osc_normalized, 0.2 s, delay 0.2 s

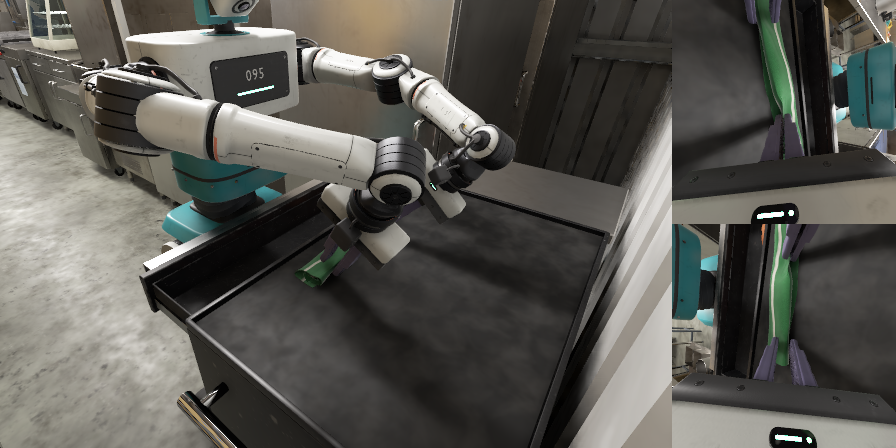R 468 -142 993, -50 19 -84, 86 -1 -51, 21. L 449 27 983, -67 -18 -72, -73 -1 68, 4. Base. Camera 780 -538 1382, -52 67 -53, 79 61 0

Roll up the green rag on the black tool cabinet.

[0.012, 0.000, 0.063, -0.002, -0.154, 0.002, 0.55, 0.000, 0.000, 0.000, 0.000, 0.000, 0.000, 1.00, 0.000, 0.000, 0.000]
